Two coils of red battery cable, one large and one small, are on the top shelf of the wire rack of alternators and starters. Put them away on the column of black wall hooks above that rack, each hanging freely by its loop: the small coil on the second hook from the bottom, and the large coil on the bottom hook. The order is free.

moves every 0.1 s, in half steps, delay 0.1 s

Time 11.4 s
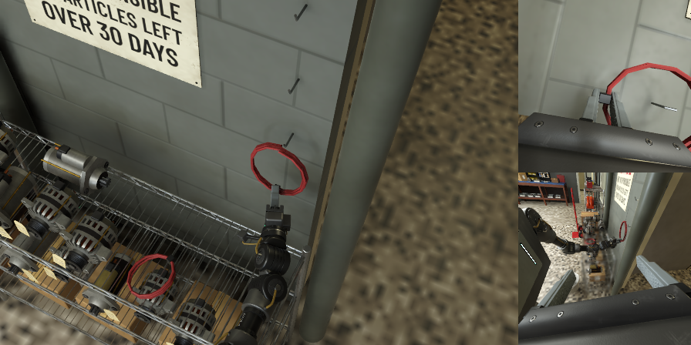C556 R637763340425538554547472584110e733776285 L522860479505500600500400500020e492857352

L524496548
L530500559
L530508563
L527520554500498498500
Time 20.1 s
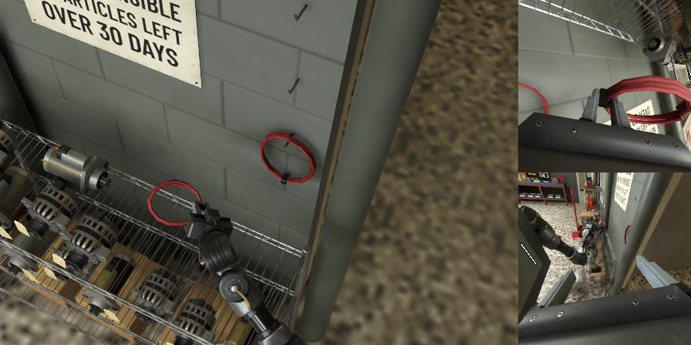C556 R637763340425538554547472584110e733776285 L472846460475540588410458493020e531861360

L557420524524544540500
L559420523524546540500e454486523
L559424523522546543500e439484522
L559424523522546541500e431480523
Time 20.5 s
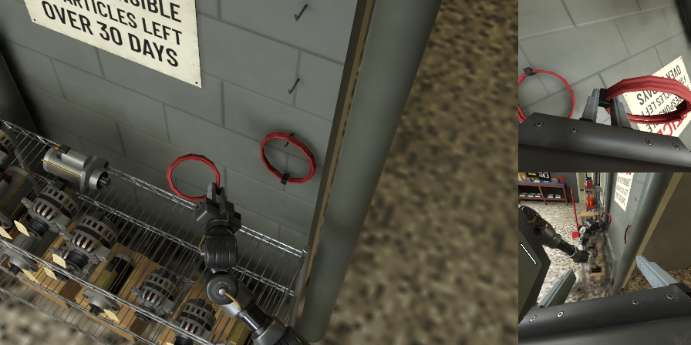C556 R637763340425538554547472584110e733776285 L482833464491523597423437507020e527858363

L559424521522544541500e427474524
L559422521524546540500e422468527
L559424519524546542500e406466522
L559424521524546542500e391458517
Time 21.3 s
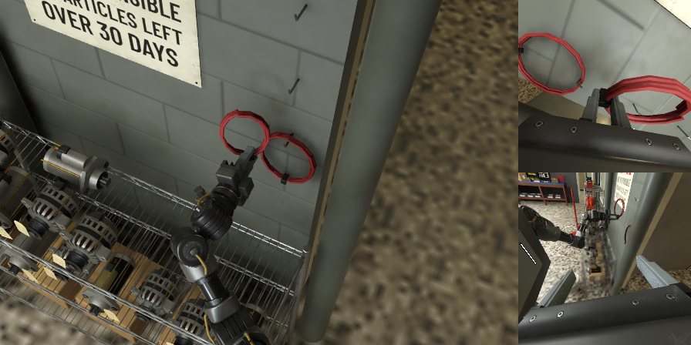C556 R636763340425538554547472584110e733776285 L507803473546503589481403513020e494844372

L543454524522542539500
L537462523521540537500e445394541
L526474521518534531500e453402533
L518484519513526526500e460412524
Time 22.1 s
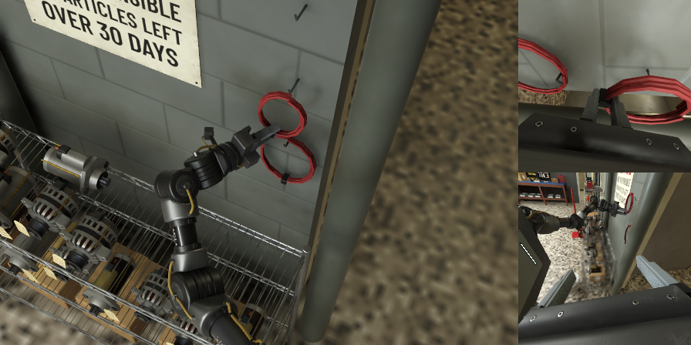C556 R636763340425538554547472584110e733776285 L520792480578511562522403489020e475811383

hold
hold
hold
L505496513
L514496528
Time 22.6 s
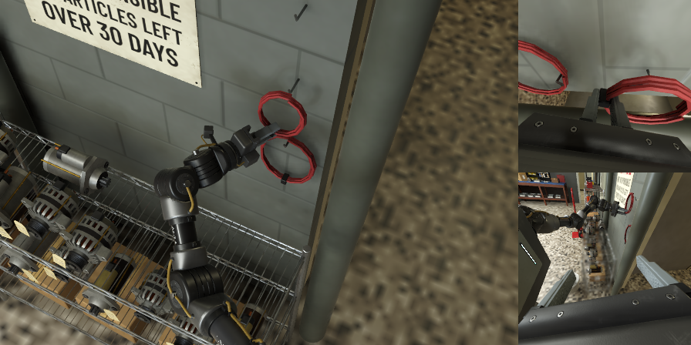C556 R636763340425538554547472584110e733776285 L519792480577511562522403489020e474811383

L524496548
L530498561
L530506563498498502500
L527518556
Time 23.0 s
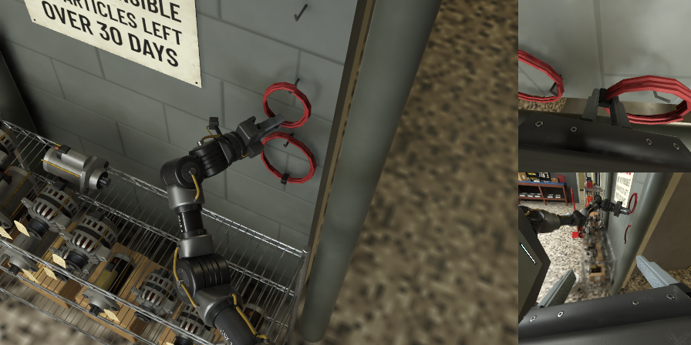C556 R636763340425538554547472584110e733776285 L523792489578511562522403489020e479804389

L517530535
L507536517
L501530504
L500522500500500500526
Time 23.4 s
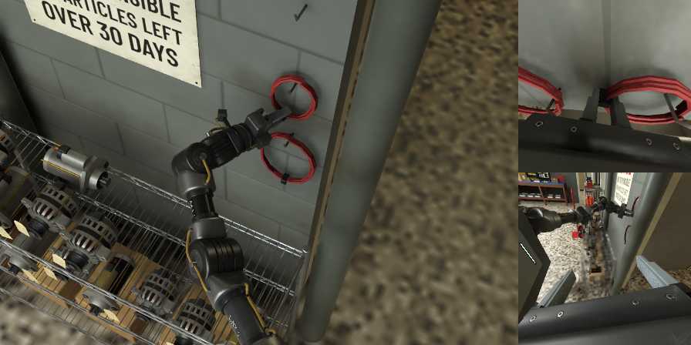C556 R637763340425538554547472584110e733776285 L527797497577512563523403490020e485798394

hold
L502502498
hold
hold
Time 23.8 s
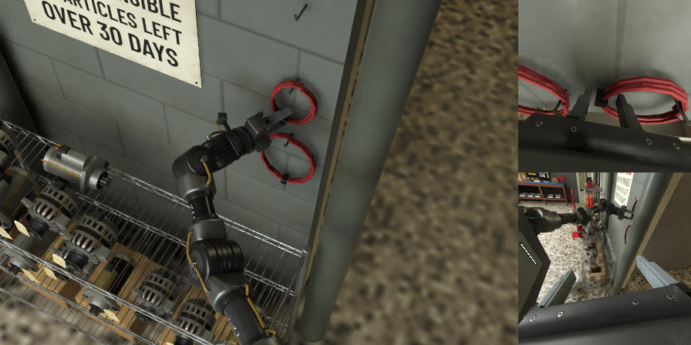C556 R636763340425538554547472584110e733776285 L527800497577512563523403490046e485799393

hold
hold
hold
L500500498
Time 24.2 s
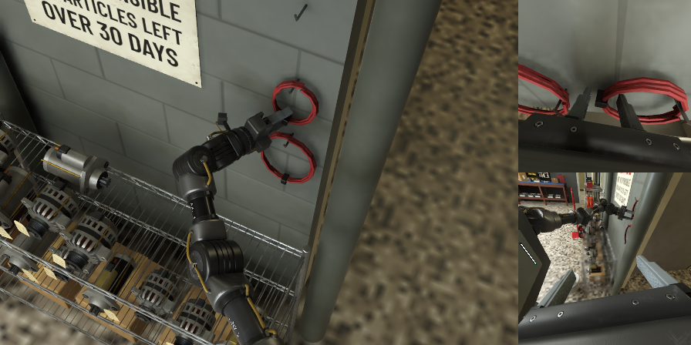C556 R636763340425538554547472584110e733776285 L527800497577512563523403490046e485799393

hold
hold
L500500500
hold
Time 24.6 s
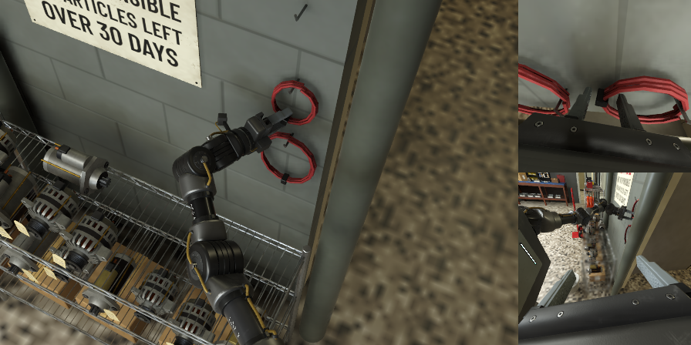C556 R637763340425538554547472584110e733776285 L527800496577512563523403490046e485800393

L500500500
L498500498
L488498490
L475496478
L452492460
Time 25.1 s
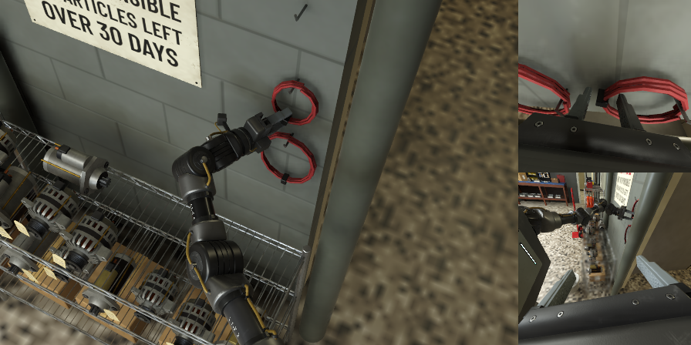C556 R637763340425538554547472584110e733776285 L526800496577512563523403490046e485800393

L435490445
L421486436
L422486435
L437490449
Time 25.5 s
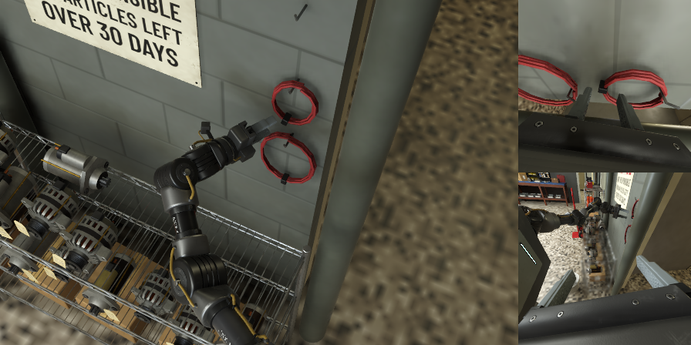C556 R636763340425538554547472584110e733776285 L515799487577512563523403490046e475805385

L459494465
L482498483
L495498493
hold
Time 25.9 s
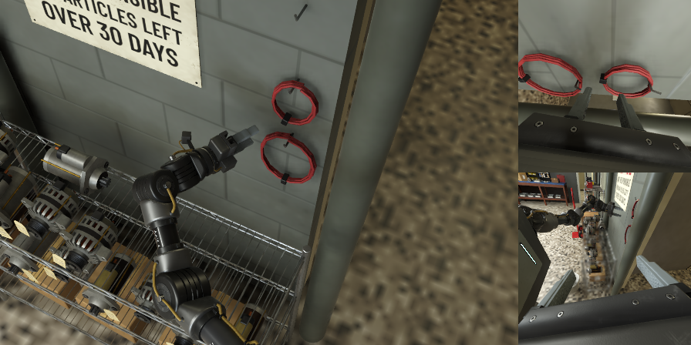C556 R636763340425538554547472584110e733776285 L506797479577512563523403490046e467806379

hold
hold
hold
hold
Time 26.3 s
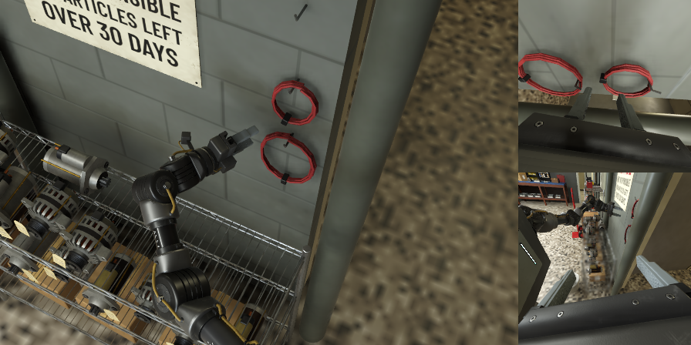C556 R637763340425538554547472584110e733776285 L506797479577512563523403490046e467807379

hold
hold
hold
hold
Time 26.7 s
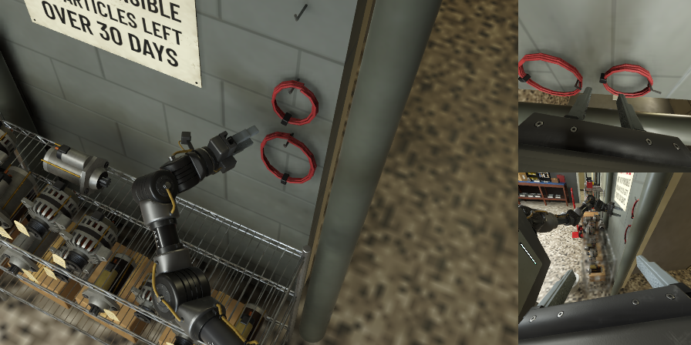C556 R637763340425538554547472584110e733776285 L506797479577512563523403490046e467807379

done
